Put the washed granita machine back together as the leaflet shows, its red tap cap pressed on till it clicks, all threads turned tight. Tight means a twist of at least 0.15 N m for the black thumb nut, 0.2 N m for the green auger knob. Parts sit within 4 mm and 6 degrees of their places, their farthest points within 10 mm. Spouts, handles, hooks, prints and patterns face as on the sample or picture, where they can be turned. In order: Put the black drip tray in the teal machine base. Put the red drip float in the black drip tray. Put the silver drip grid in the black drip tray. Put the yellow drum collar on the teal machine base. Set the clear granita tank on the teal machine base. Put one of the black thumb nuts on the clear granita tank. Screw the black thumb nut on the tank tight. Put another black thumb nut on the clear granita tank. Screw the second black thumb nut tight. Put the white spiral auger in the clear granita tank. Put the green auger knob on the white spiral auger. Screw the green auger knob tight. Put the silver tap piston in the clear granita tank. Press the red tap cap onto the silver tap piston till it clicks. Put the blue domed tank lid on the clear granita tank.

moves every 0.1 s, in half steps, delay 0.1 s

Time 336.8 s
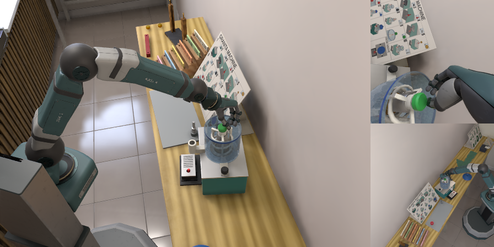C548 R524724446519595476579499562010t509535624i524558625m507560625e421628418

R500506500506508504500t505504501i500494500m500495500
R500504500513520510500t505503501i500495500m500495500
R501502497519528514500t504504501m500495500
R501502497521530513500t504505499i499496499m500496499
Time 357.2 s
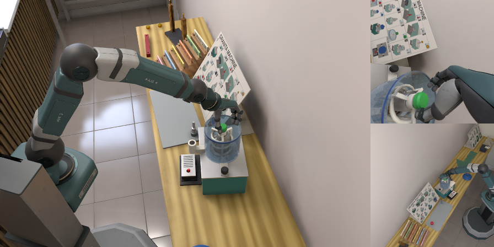C548 R524725446519595476579500562055t519503624i524573626m506573626e421628418

R508496503513514495500t504519500
R512492503522522491500t504522500
R515490505528526488500t505526499
R516490506526524489500t507530498
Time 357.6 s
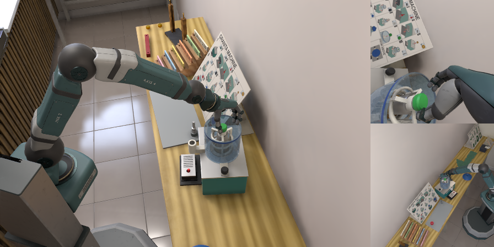C548 R524724446520596482583493555056t514502624i524573626m506573626e420627417

R516492506520518491500t509534497
R516494506512510493500t512536497
Rt515539497
Rt517541496
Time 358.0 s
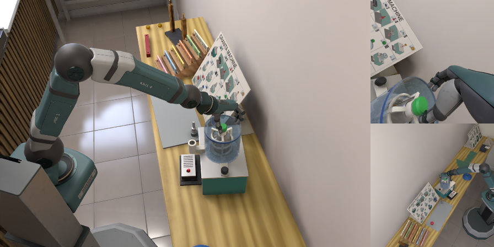C548 R525723446524597493589482542057t507502624i524573626m506573626e419626416

Rt518543496
Rt518544495
Rt519544493
hold
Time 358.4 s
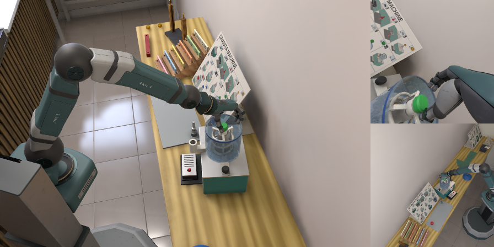C548 R525723447524597493589481543049t510509625i524573626m506573626e419626416

Rt517539492
hold
R514494507
R515494509t516536491
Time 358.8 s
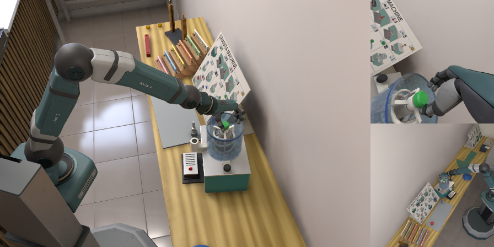C548 R525723447524597493589481542044t513514625i524573626m506573626e419626417

R514494518
R515494530502498499500
R520494537
R526494535501498497500
R532494523t517535491
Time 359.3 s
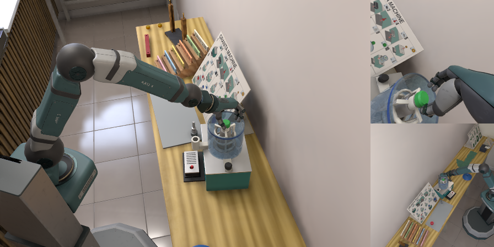C548 R526723450523597493588482544043t512516625i524573626m506573626e420627418

R538494512t515531491
R537492500502504499500
R533492490504506498500t510526491
R521494482502506499500t510519492
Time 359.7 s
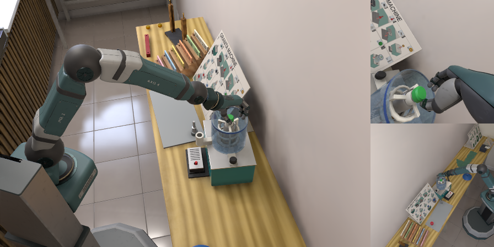C548 R532723452524597494588481544020t522538622i524573626m506573626e424630419

R506498469500506500500t495490503
R496498465500506500500t489477507
R488500472t488475507
R480500484
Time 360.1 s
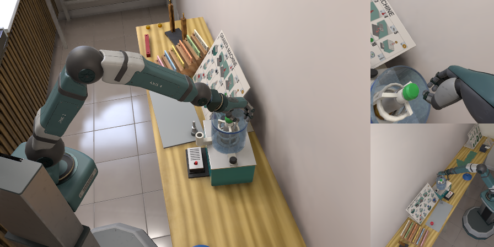C548 R533722447524597493589481540025t521533623i524573626m506573626e423629417

R473500494t496491501
R474500505500498500500
R477500516500496500500
R484500524500496500500
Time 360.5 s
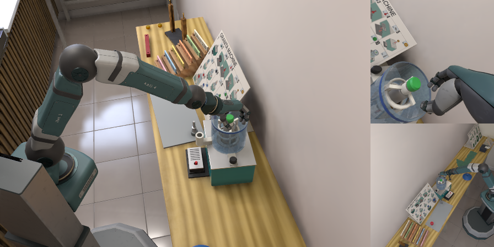C548 R528723446524597493589481541038t516520624i524573626m506573626e420627416

R495500528500494500500
R505500528
R513500525500496500500
R522500517
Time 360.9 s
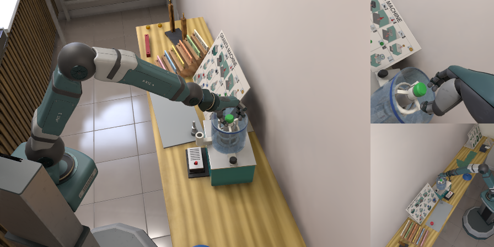C548 R527723451524597494588481543038t516520624i524573626m506573626e420627418

R527500506500500500500
R525500493500502500500
R522500486502504499500t500501500
R514500477502506499500t500501500
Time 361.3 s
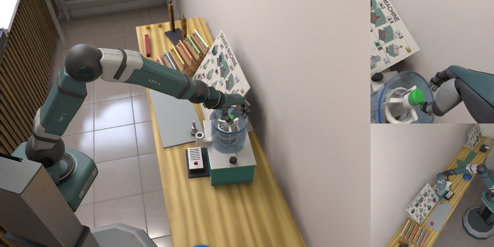C548 R532722452524597494588481544039t515519624i524573626m506573626e424629419

R506498473
R495498474500504500500
R485500476
R478500483
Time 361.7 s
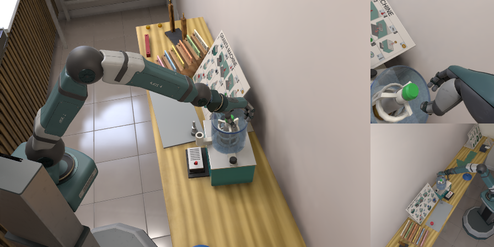C548 R533722448524597493589480540038t515520624i524573626m506573626e424629417

R473500494
R474500505500498500500
R478500514500496500500
R486500513
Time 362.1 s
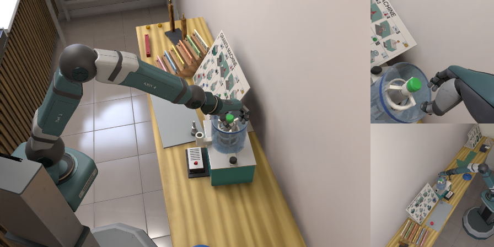C548 R528723446525597493589480541038t515520624i524573626m506573626e420627416

hold
hold
hold
hold
R491500495
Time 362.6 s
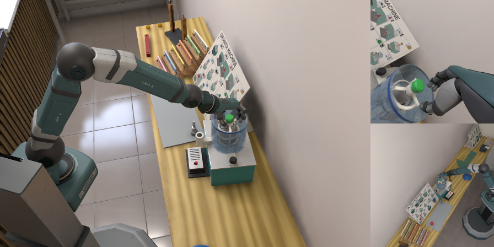C548 R527722448525597494589480541038t515520624i524573626m506573626e420626417

R483498492t500505500i500493500m500495500
R487490495494496502500
R496478502486488504500t500505500m500495500
R501472508469470509500t500504500m500496500
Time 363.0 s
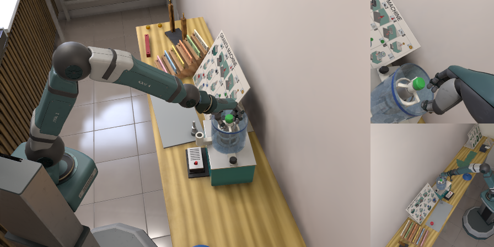C548 R524721447524597492588482544029t515524624i524567626m506569626e418625416

R501472513452452514500t500504499i500497499m500498499
R498478516444440517500t500502500i500500499m500498500
R496484517443432520500
R495492513444426522500i500501500
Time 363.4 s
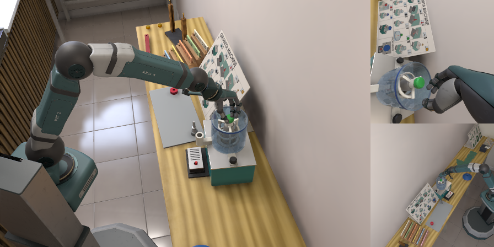C548 R524716448522592468568510573023t515528624i524565625m506566625e419626418

R493498509447422523500
R492504508451418523500
R491506504456416525500
R490510502460414528500
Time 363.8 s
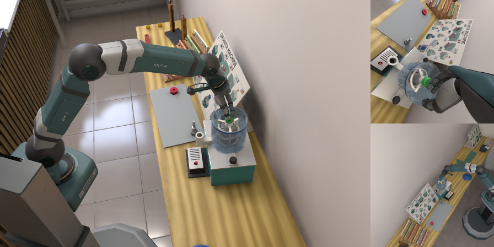C548 R523715449533580450515547587024t515527624i524566625m506566626e425631422

R490514498465412530500
R493522494471412530500
R494530492478416531500t500505500i500496500m500495500
R497530493486440523500
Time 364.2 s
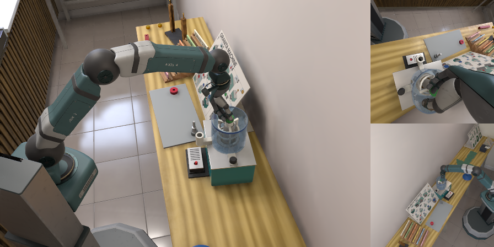C548 R522719449547577457455563563023t515527624i524566625m506565625e432638425

R499530494493468514500t500505500i500496500m500497501
R501522497498492505500t500505500i500495500m500499502
R505514502499510503500t500505500m500499502
R509504507500540500500t500505500i500495500m500497501
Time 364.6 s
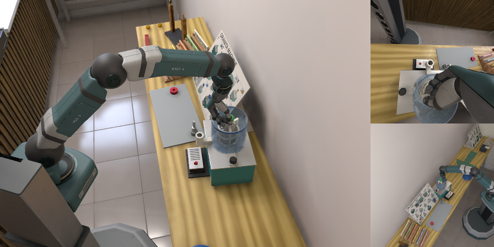C548 R521723449547580463437560549010t516534625i524560625m506557625e436643427

R513500510500570500500t500505500i500495500m500496500
R521500513501596497500t499505500i500495500m500494500
R530502513501610497500t499505500i500495500
R538500512500618496500t500502500i500497500m498497499
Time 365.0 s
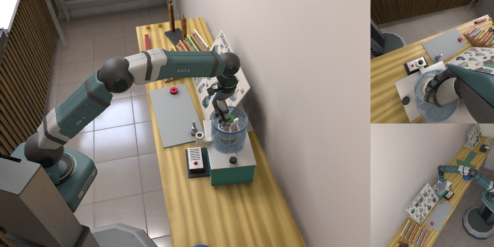C548 R521723449522580444469560574002t515539625i524554625m509557627e440648428

R546504506500622496500t501506498i499497499m497491496
R547504493502622495500t501510496i498495498m496487495
R540502481503622492500t501514494i498493497m496485494
R534500473505624491500t501509497i499495498m497488496
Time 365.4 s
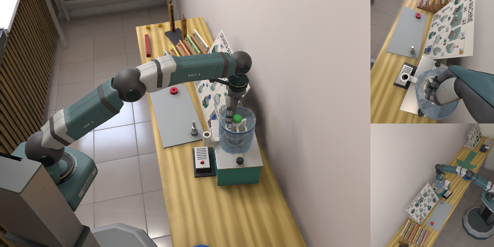C548 R524723451476580445532560573000t515544623i523552625m509556627e447659429

R531498470506624493500t501500500i500499500m498494498
R526504469504622498500m499498499
R519512472502622506500i500499500
R507510480501620506500
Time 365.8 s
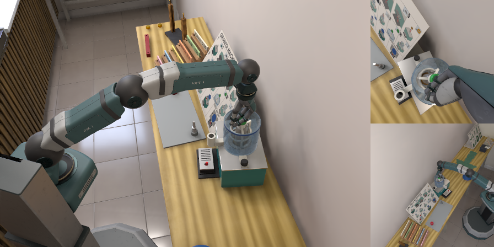C548 R528723447445582482578558525000t515542624i524552625m506550626e449660424

R498500479500618504500
R493498479501616502500
R490498481500616500500t500504499
R484500483500616500500
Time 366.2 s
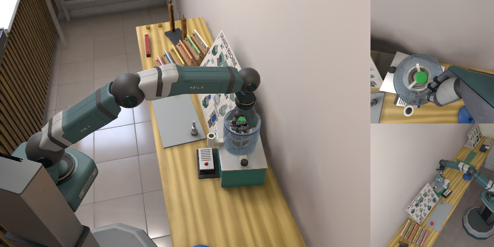C548 R528724444448580531569560460000t515542624i524551625m506551626e447655420

R482500484500616500500t500503499
R477502486500616500500
R475504491500616500500
R478502499500610500500
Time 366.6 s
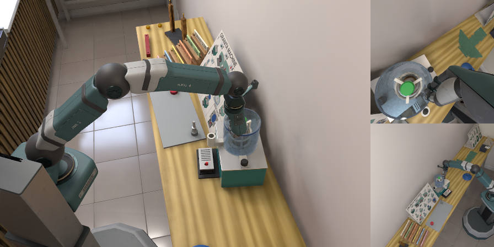C548 R525724443494580560509560421000t515542624i524551625m506550625e437641417

R480502504501596502500
R488502503501560502500
Rt501503499
R500502500500504500500
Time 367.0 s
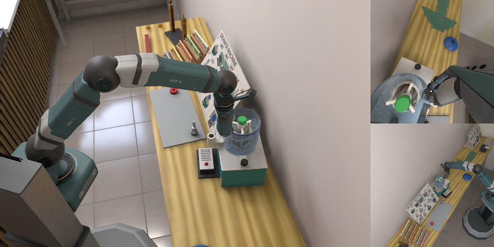C548 R523724443521580557473560425000t515542624i524551625m506550625e434638418

hold
hold
R500498500
R500496500t500498499i500503500m500504500
R500496500t500490501i500510501m500513501
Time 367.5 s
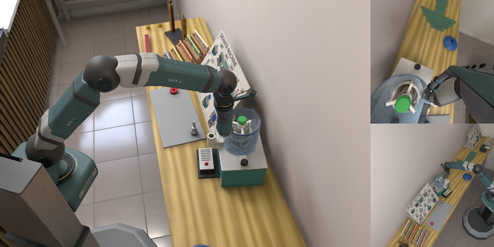C548 R523723443521580557473560425000t516542624i524552625m506551625e434638418

Rt500484501i501513501m500517501
Ri501514501m500514500
Ri501516500m500512500
Ri500517501m500504500
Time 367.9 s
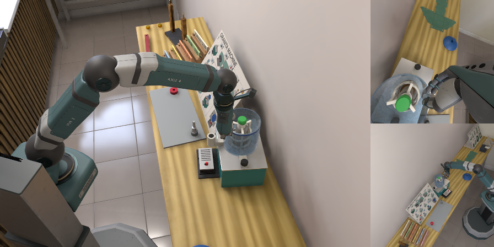C548 R523723443521580557473561425019t516528625i524557624m506566625e433637418

Ri500518501m500501500
Ri500517502
Ri501517503
Ri501516503
Ri502517504
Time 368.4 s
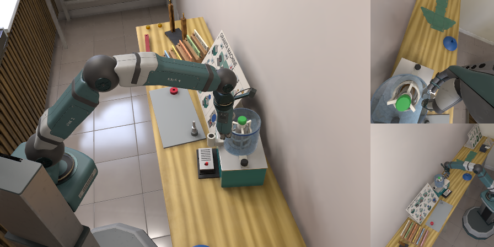C548 R523722443522579557473561425026t516526625i522564623m506568625e433637418

Rt499502500i502510504m500498500
R502508499499496503500i502505503
R504508498499488503500i501506502m500499500
R511506500500460500500t500506499i501504501m500498499
R517504499500430500500t501500500i501504502m500499500
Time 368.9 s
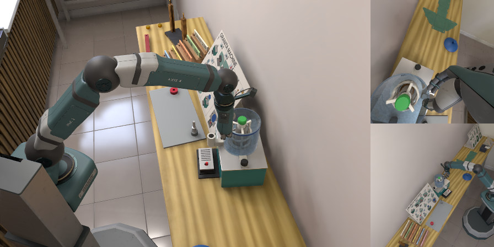C548 R523722443514580559482560422021t515528625i523563624m506567625e434638417

R522504501500404500500t500499500
R524504505500390500500i502505502
R524504510500384500500i502506502
R526502515499384498500
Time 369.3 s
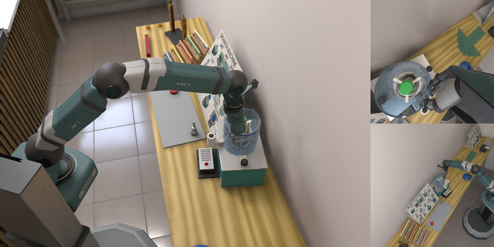C548 R525722443476580555531560426022t515528624i524565625m505565625e439643417

R528504521501384497500i500501500m501502501
R529502527500382496500i499499499m503503501
R526502535501382493500m504505502
R510510535499380494500i500499500m503507502
